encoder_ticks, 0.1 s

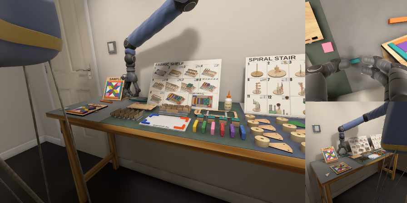R joints 84 41 -109 98 -66 -7 99, 743 -243 38, 1 4 -100, 68 74 3, 26, tips 0 -25 159, 15 24 160, -15 23 160. Torso joints 790. Camera -228 -426 254, 96 4 -26, 2 -100 -5
3008,2516,811,3167,1291,1968,3173,26,0,-25,159,15,24,160,-15,23,160,790

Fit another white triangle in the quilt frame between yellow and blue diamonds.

2989,2484,835,3090,1275,1975,3361,26,0,-25,159,15,23,160,-15,23,160,789
